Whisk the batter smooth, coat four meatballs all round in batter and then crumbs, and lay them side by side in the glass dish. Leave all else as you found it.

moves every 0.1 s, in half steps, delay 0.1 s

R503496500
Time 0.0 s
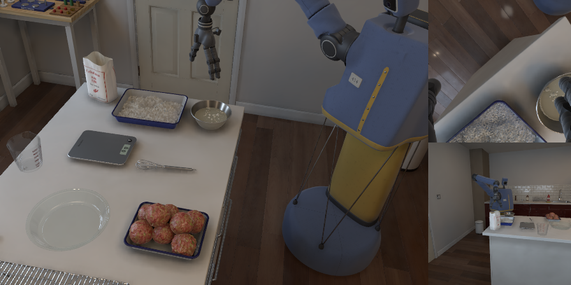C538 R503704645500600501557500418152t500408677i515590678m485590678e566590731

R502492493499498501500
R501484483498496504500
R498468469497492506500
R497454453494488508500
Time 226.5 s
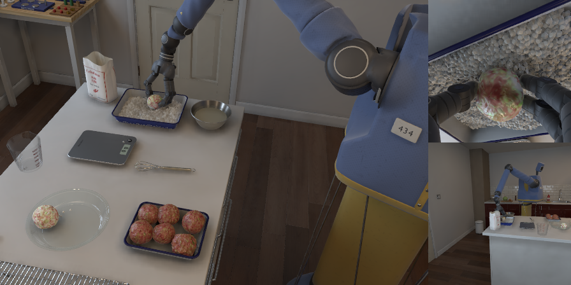C538 R454735619476591466581500442051t500463677i515535678m485538678e531567599

R517498509478504518500
R515498510478504518500
R515498508478504518500
R514498509478504518500
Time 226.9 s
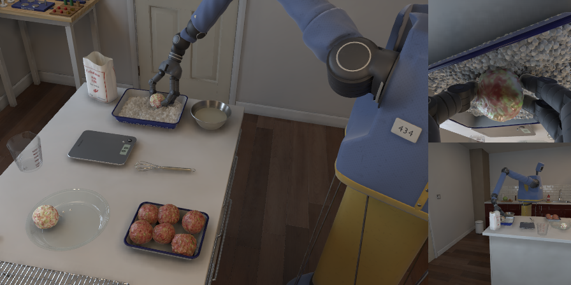C538 R457735621464580453580500440051t500463677i515535678m485538678e546577611

R514500509478504518500
R514500509480504516500
R511500506484502512500
R508498503493502507500
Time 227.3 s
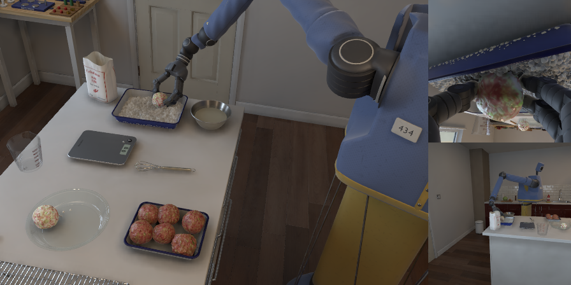C538 R459735623454568443578500438051t500463677i515535678m485538678e560590620

hold
R500496497500500500500
R500496497
hold
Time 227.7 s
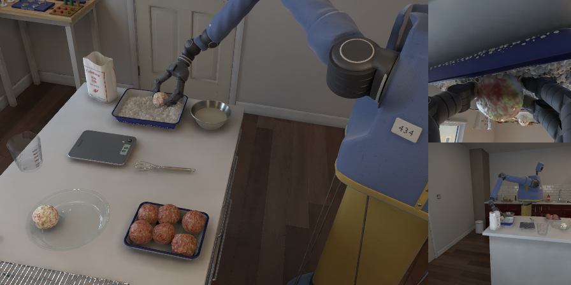C538 R459736623453567442578500437051t500463677i515535678m485538678e561591621

hold
hold
R499496496
hold
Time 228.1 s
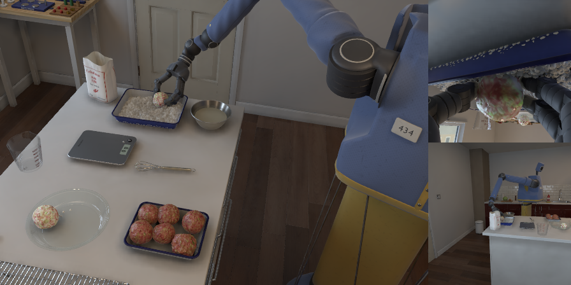C538 R459736623453567442578500437051t500463677i515535678m485538678e561591621

hold
hold
hold
hold
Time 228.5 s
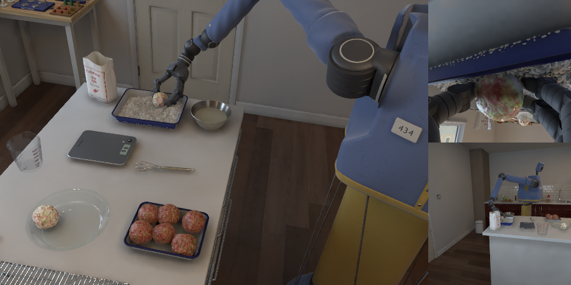C538 R459736623453567442578500437051t500463677i515535678m485538678e561591621

hold
hold
R500496497t500503500i500499500m500497500
R500494497t500493500i500508500m500506500
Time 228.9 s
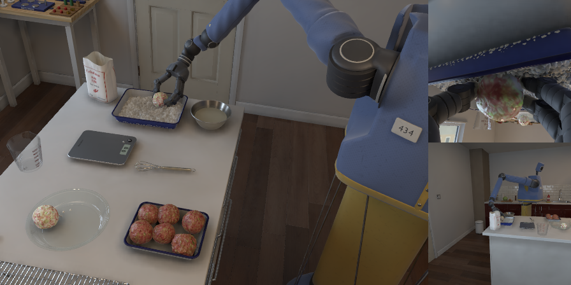C538 R459736623453567442578500437052t500463677i515535678m485538678e561591621

Rt500481500i500520500m500518500
R501492499t500477500i500523500m500521500
R501492499m500517500
R500492497501500499500
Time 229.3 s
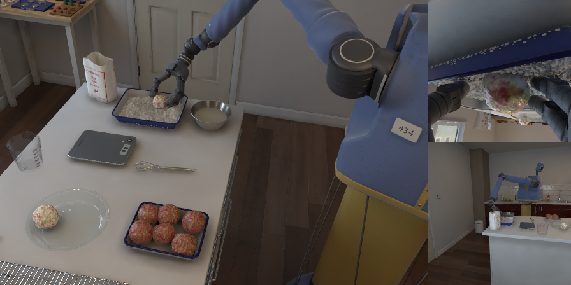C538 R459735623453567442578500437093t500441677i515556679m485557679e561590621

R499488496512494492500e475482488
R497484494523488484500e454456474
R495482491528486480500i500501500e439442461
R496484490530484480500e432442454
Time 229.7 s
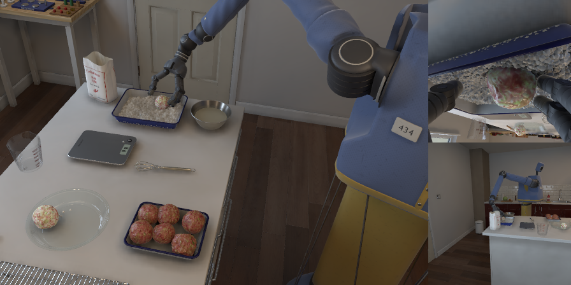C538 R459733623464578449582500443099t500439677i515559678m485560678e554579616

R496484493533484480500e430446451
R497484494533484480500e430452448
R499484493533484480500e430458445
R497484491535484481500e430460442
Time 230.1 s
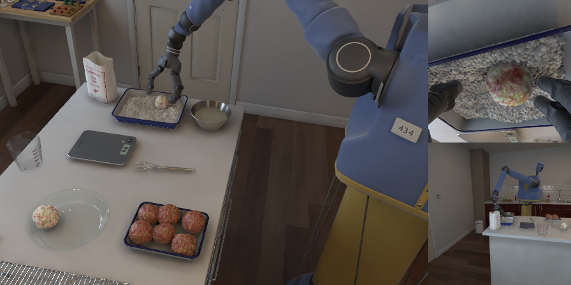C538 R459730623481592466589501453099t500438677i515560678m485560678e542565604

R496484493537484482500e433464442
R496484490537482482500e435474445
R496486490546480482500e434482444
R496488487560474480500e429488441
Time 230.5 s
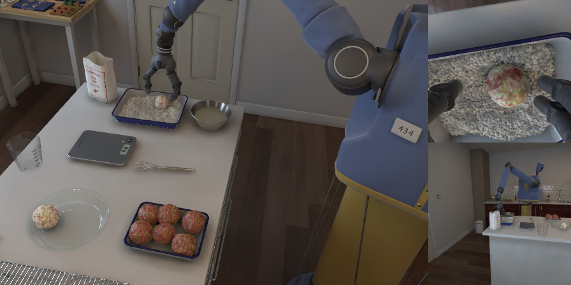C538 R458728622497600493594501466099t500438677i515560678m485560678e531556592

R498490486570470478500e428508449
R499494484571472483500e433532466
R499500487570472487500e426548465
R500502489571472491500e404558447
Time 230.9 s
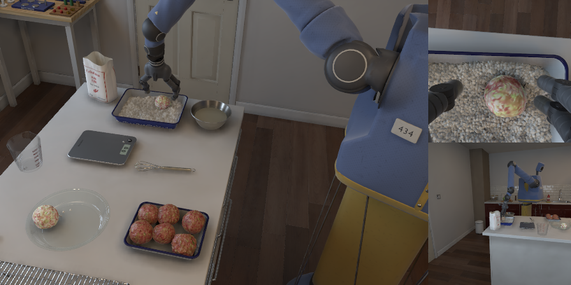C538 R458726621504591542599501488099t500438677i515560678m485560678e519558584

R502508487577470494500e386580434
R502506487571472500500e395596442
R502506490554478502500
R503502494535486503500
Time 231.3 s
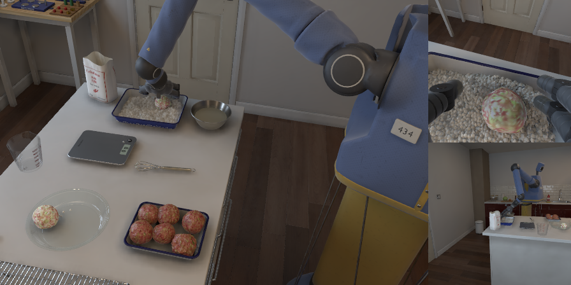C538 R457727620494562578600500508099t500438677i515560678m485560678e501572573

R504502499
hold
hold
R501498499501500501500
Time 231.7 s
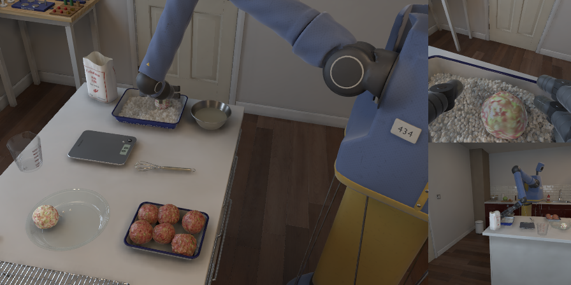C538 R458727620491556582599500511099t500438677i515560678m485560678e498576572

hold
hold
R503498500
hold
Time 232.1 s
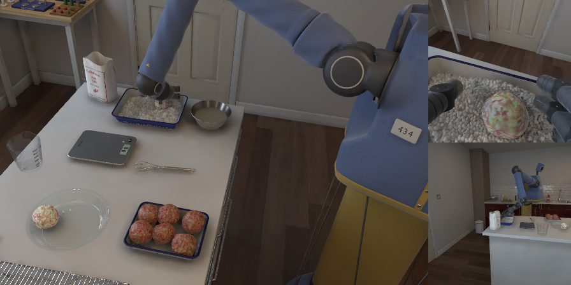C538 R457727620491556582599500511099t500438677i515560678m485560678e497576571

R506498503
R506498503
hold
hold
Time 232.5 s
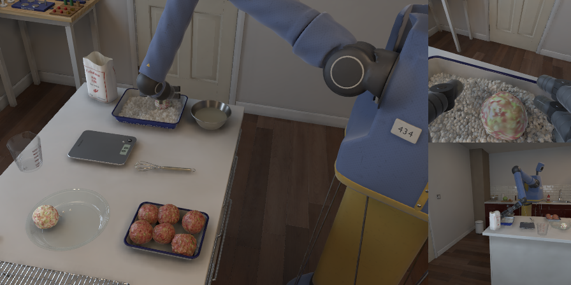C538 R458727621491556582599500511099t500438677i515560678m485560678e497576572

hold
hold
hold
hold
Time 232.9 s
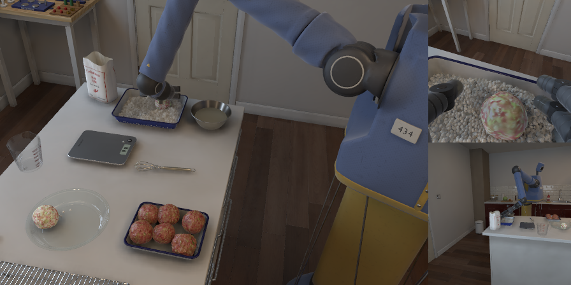C538 R458727621491556582599500511099t500438677i515560678m485560678e497576572

hold
hold
hold
hold
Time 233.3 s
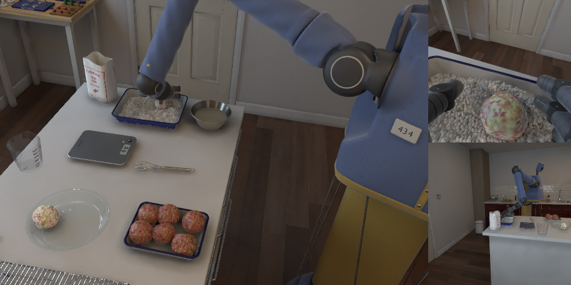C538 R458727621491556582599500511099t500438677i515560678m485560678e497576572

hold
hold
hold
hold
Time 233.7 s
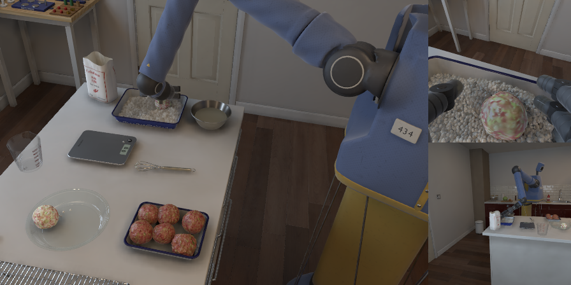C538 R458727621491556582599500511099t500438677i515560678m485560678e497576572

hold
hold
hold
hold
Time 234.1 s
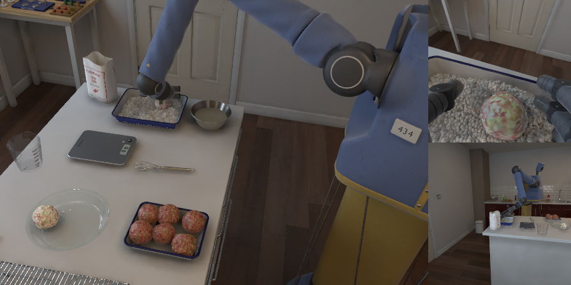C538 R458727621491556582599500511099t500438677i515560678m485560678e497576572

hold
hold
hold
hold
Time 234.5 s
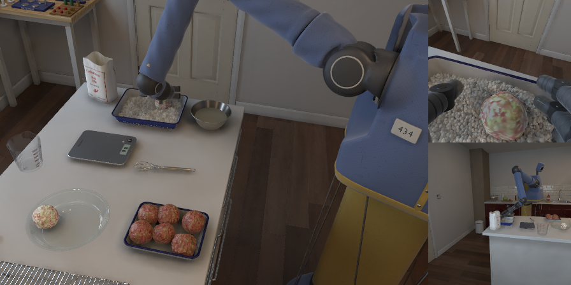C538 R458727621491556582599500511099t500438677i515560678m485560678e497576572

hold
hold
hold
hold
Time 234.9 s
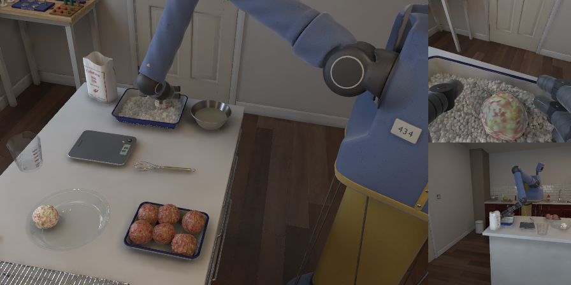C538 R458727621491556582599500511099t500438677i515560678m485560678e497576572

hold
hold
hold
hold
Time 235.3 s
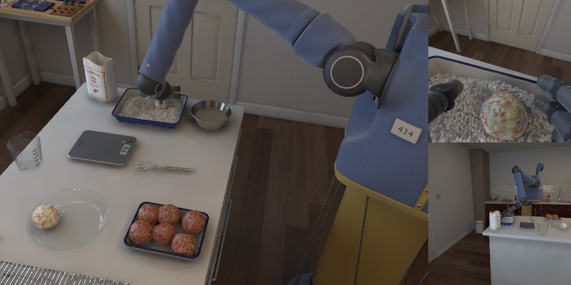C538 R458727621491556582599500511099t500438677i515560678m485560678e497576572

hold
hold
hold
hold
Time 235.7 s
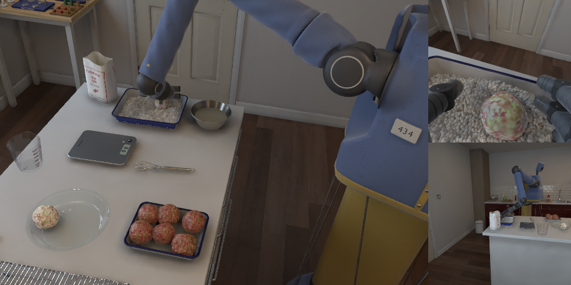C538 R458727621491556582599500511099t500438677i515560678m485560678e497576572

hold
hold
hold
hold
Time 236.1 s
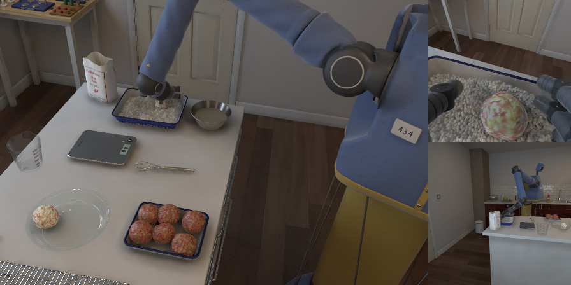C538 R458727621491556582599500511099t500438677i515560678m485560678e497576572

hold
hold
hold
hold
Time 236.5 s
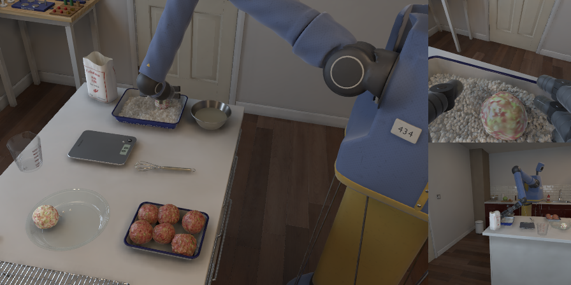C538 R458727621491556582599500511099t500438677i515560678m485560678e497576572

hold
R509502492490500498500t500504500i500497500m500498500
R515510484479500498500t500512500i500489500m500489500
R515524484480500499500i500489500
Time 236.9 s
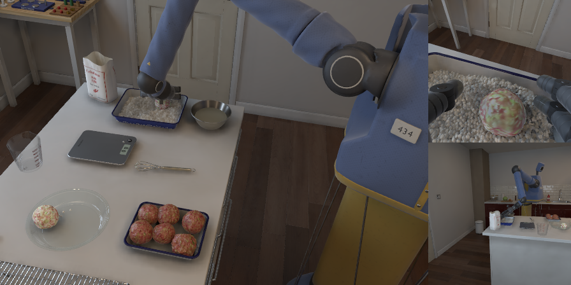C538 R459729619492562578599500511093t500442677i515557678m485558678e500573572

R513538488486500499500i500489500m500489500
R506538495492500500500t500506500i500488500m500488500
R503528497t500510500i500488500m500488500
R503514497t500511500i500488500m500488500
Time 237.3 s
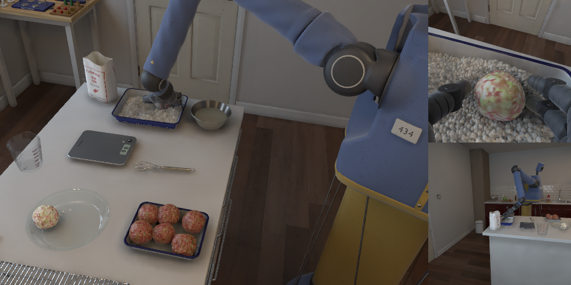C538 R460737617492567574599500511068t500453677i515543678m485543679e499576573

Rt500512500i500488500m500488500
Rt500512499i500494499m500494499
Rt500500499i500494499m500494499
Rt500503499i500497499m500497499
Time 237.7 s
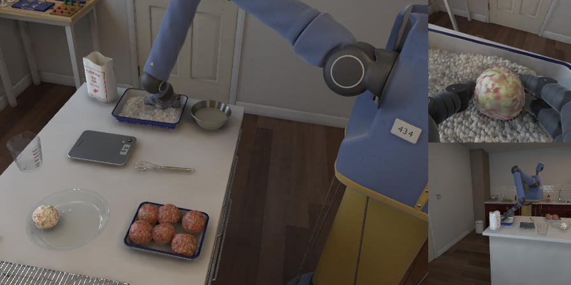C538 R460737617492567574599500511055t500460677i515536678m485538679e499576573

Rt500506498i500495499m500494499
hold
hold
hold
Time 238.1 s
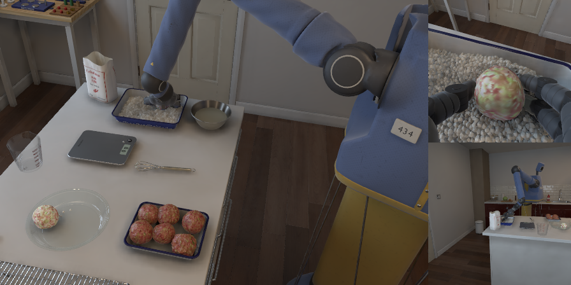C538 R460737617492567574599500511054t500460676i515535678m485537678e499576573

hold
hold
R503498500499500499500
R501496499490498498500
